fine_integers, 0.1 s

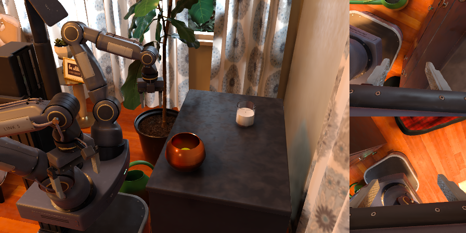R 219 -311 886, 0 0 -100, -42 -91 0, 110. L 232 286 787, 1 -5 -100, 94 34 -1, 67. Camera 633 -862 1494, -21 82 -54, 97 24 -1
21934,-31067,88650,30666,-6813,-16,11000,23228,28586,78674,17801,25485,-553,6706

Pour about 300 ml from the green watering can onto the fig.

21936,-31062,88651,30662,-6812,-7,11000,20745,31433,75759,15881,27078,-1248,7006
